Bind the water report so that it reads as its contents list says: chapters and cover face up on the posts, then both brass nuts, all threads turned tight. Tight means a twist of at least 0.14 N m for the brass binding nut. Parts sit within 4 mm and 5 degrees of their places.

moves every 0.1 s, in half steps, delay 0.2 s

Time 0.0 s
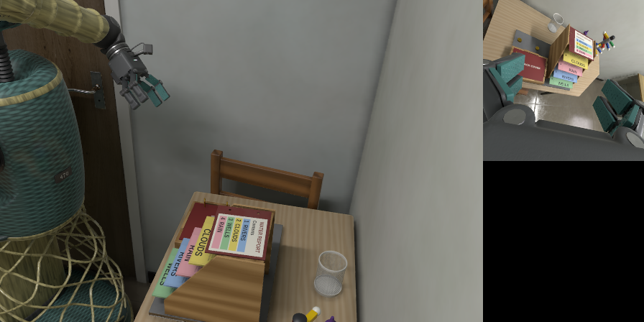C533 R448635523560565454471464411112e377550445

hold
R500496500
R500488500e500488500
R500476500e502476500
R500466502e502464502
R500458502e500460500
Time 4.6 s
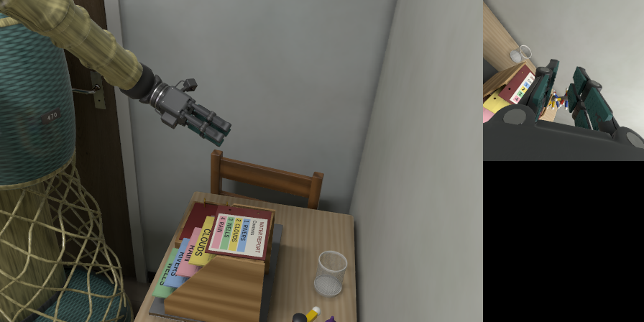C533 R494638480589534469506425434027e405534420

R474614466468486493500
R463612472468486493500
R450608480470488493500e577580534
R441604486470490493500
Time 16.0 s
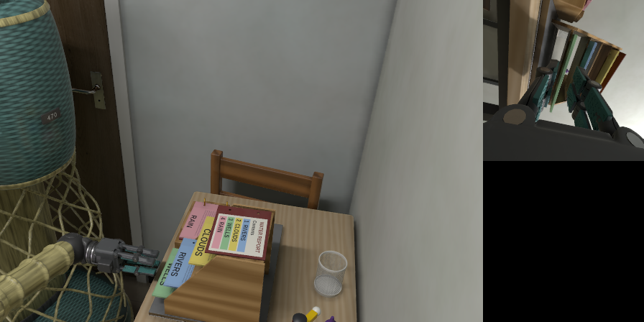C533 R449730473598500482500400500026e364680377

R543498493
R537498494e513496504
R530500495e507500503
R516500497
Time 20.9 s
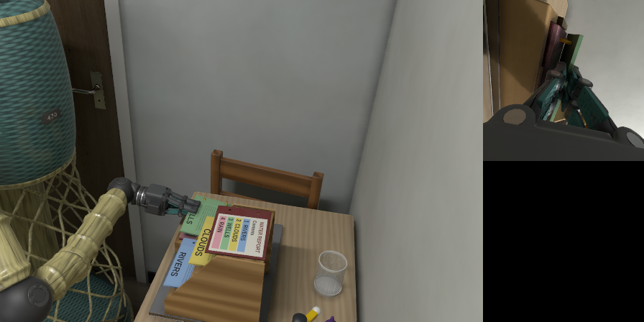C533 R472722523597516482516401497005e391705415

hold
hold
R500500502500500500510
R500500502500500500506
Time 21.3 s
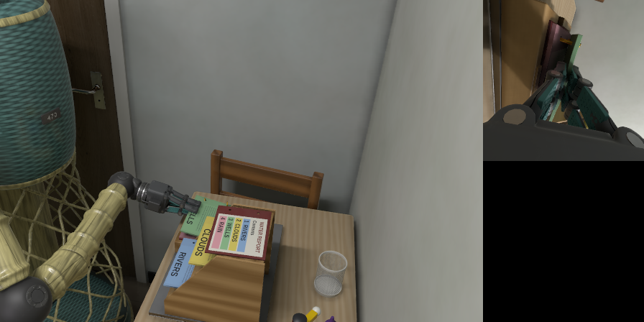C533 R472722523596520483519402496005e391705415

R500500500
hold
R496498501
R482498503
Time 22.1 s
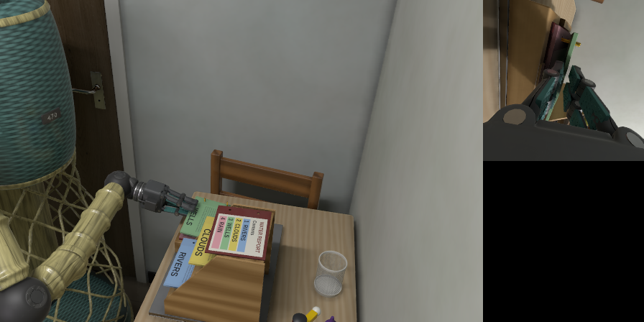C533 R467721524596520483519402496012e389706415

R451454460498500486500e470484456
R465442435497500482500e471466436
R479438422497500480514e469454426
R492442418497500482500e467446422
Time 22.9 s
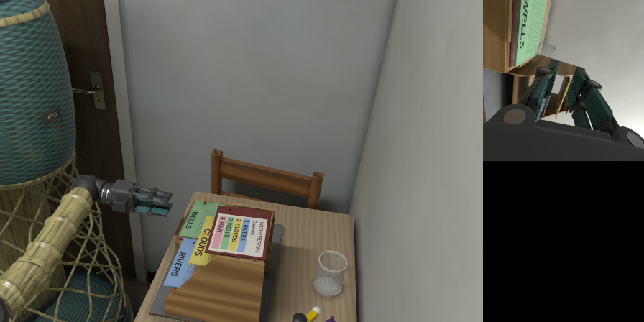C533 R454702500598502482502400499026e375691389

R553484414
R553486418e470444452
R548486423e469452461
R535490441
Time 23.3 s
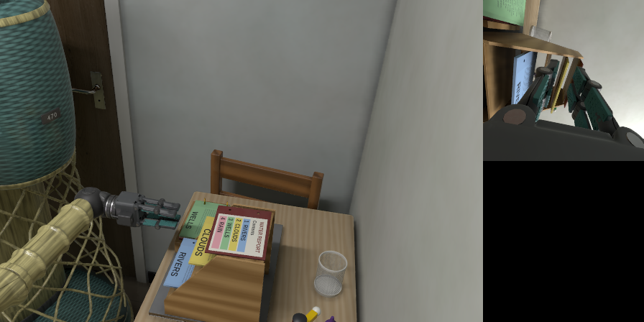C533 R465698481599500483500400500026e368676376

R524492462
R513496482
hold
hold
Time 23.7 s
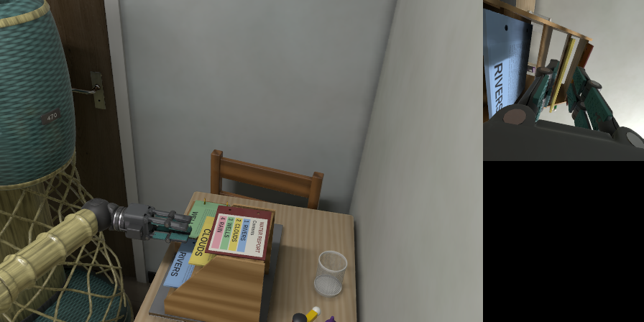C533 R472696469599500483500400500026e365670372

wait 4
R500500502
hold
hold
hold
R516500499
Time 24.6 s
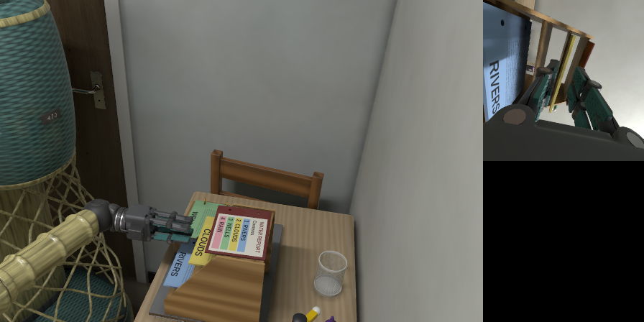C533 R472696469598500483500400500026e365670372

R532500495
R543500493
R545498492
R539498493e517498507
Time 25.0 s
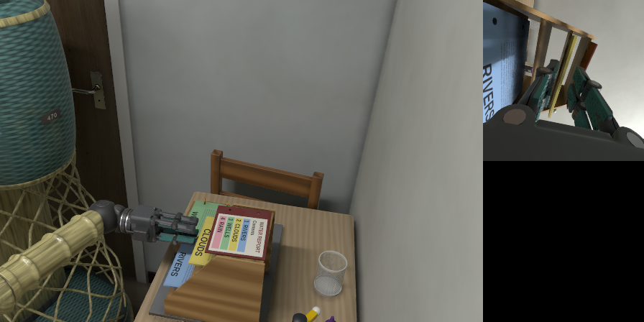C533 R479696468599500483500400500026e368669373

R530498495
R514500498
hold
R500500502
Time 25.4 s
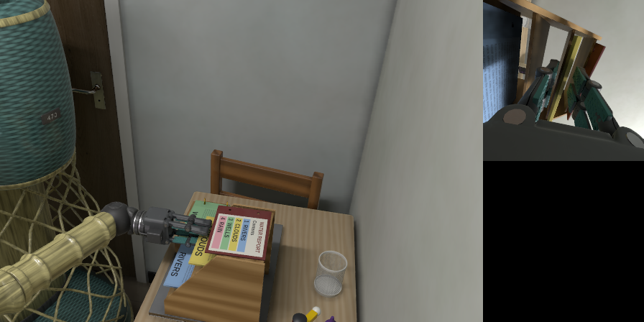C533 R485696467598500483500400500026e371668373

R500500502500500500474
hold
R500500500
hold
hold
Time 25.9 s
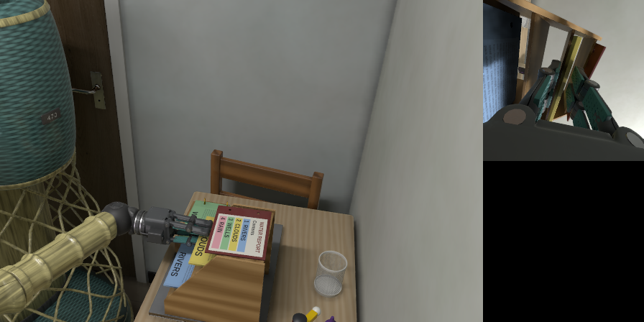C533 R485696467598500483500400500005e371668373

hold
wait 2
R481494505
R457488509
R431486514
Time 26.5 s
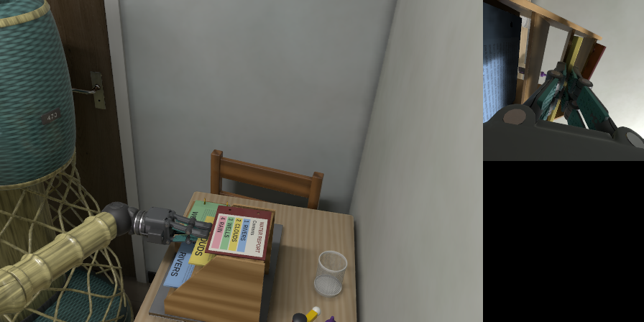C533 R484696467598500483500400500005e371668373

R414486516e458512491
R404486520e454518493
R403486528e463520498
R426490555e499538520
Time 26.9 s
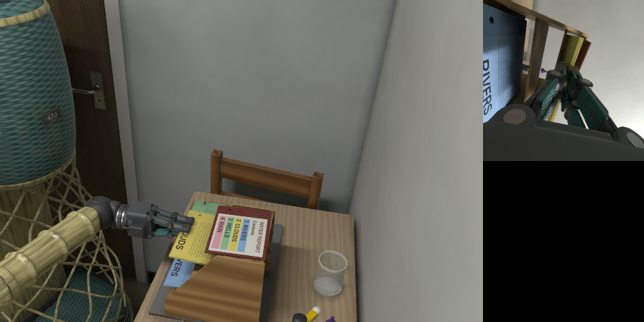C533 R465692470598500483500400500005e362670371

R455494583e540558546
R486498600e572568567
R510502608e589568582
R518502608e590564590
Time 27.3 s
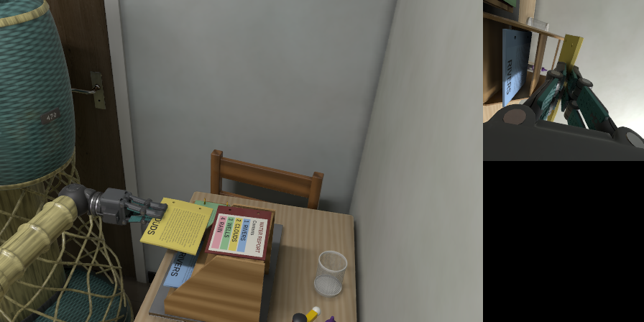C533 R454691486598500483500400500005e369681379

R520502608e583560594
R522508606e575554597
R522514598e564546593
R525526577e544536572
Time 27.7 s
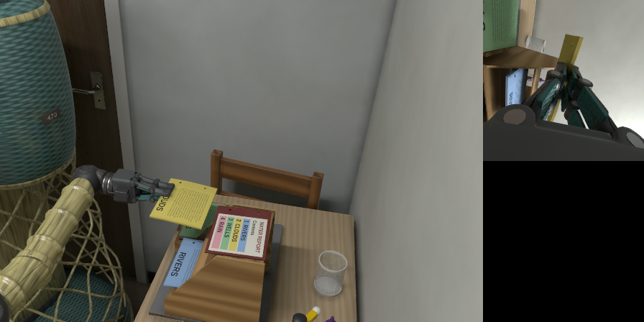C533 R458691507598500482500400500005e387694400

R527540552e525526551
R529550528e509516529
R531558513e500512514
R529562505e497510509
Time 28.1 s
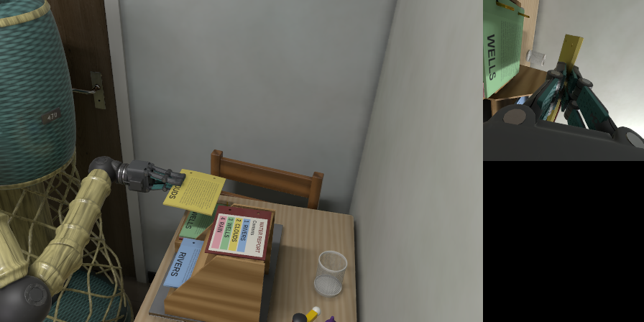C533 R463698522598500482499400500005e394701412

R527558502e495510507
R524550500e495508507
R520540501
R510522500
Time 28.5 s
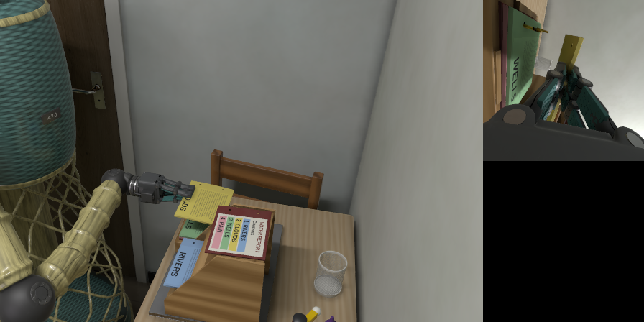C533 R470711523598500482499400500005e393703414

R502508502
hold
hold
hold
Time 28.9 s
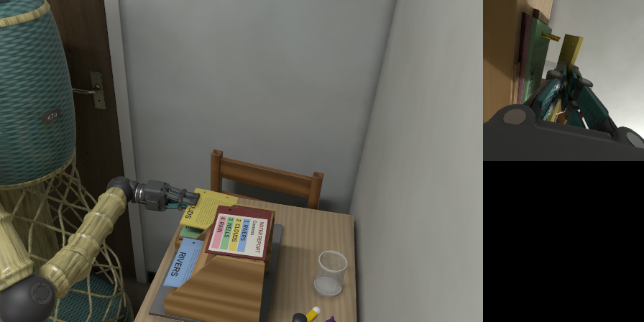C533 R472715523598500483500400500005e393703415

hold
R500498500
R500498498
hold
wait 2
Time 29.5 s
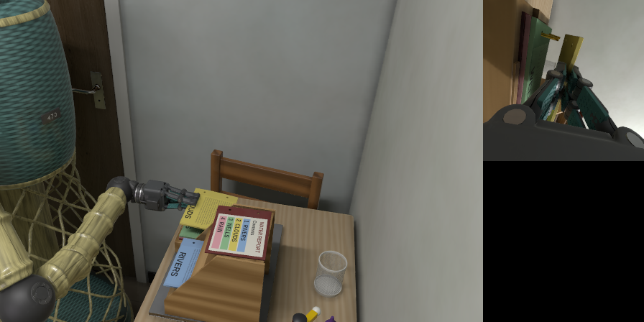C533 R472715523598500483500400500005e393703415

R500510502
R503522504
R502526502
R500522500498500502500
R498514500502500510500
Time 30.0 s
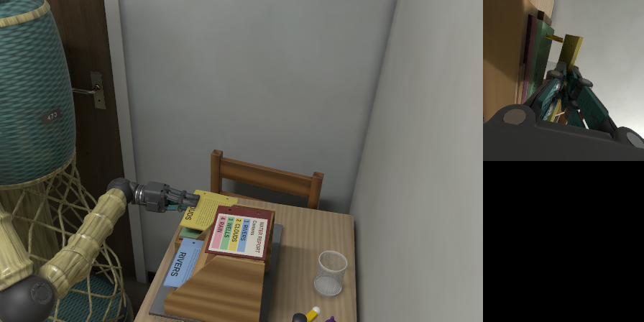C533 R472718524598500483500400500005e393704415

R500504502503500516500
R500498502503500518500
R500498500503500520500e496502499
R500498500503500518500
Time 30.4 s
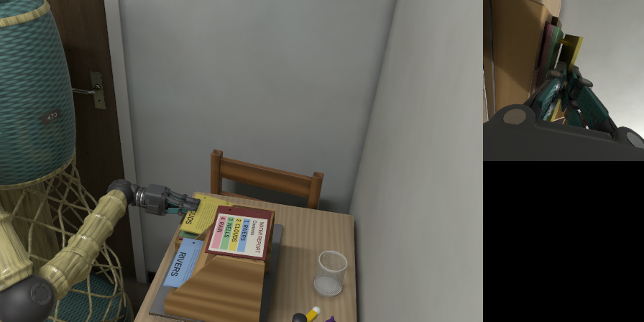C533 R472721524598510483510400498005e393704415

R500498500502500512500
R500500500501500506500
hold
hold
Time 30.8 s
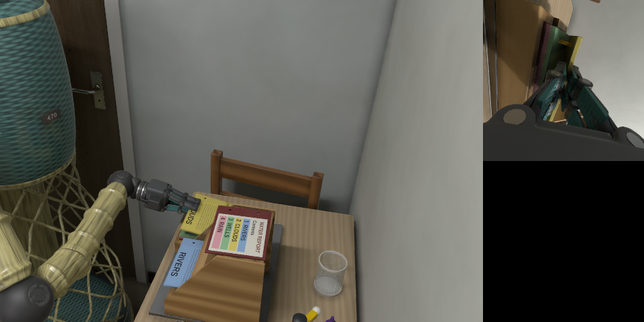C533 R472721524597520483519402497005e392704415

R500498500500500500510
R500498500500500500506
hold
hold
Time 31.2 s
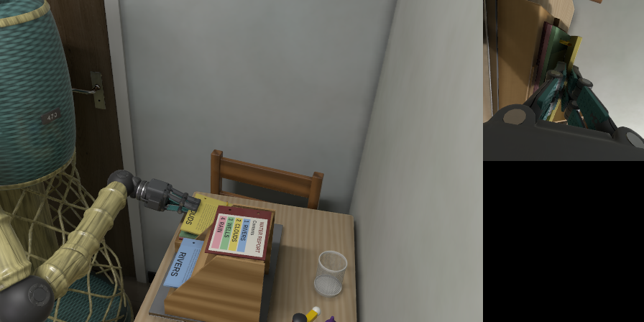C533 R472720523597520483519402497013e392704415

R496500501
R485498505
R467496508
R449494509
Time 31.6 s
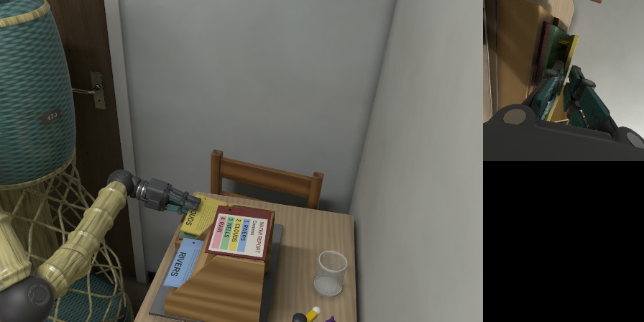C533 R472720524597520483519402497012e392704415

R438494504e476516500
R442494479499502492500e464508478
R447496448498502486500e455490451
R461498421497500480500e447472428
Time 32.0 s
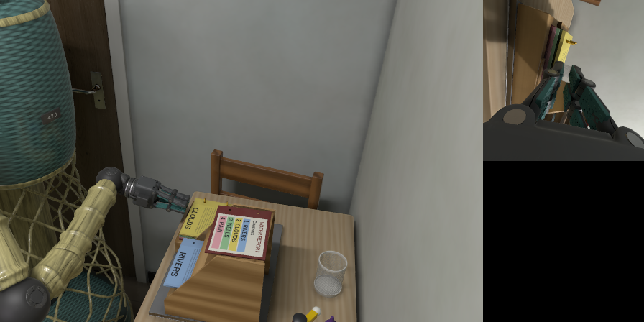C533 R460719524597519483519402497012e387707413

R475500409496500478514e444462418
R485502401497500482500e446454418
R496500401498500486500e446450422
R506498402e449444425
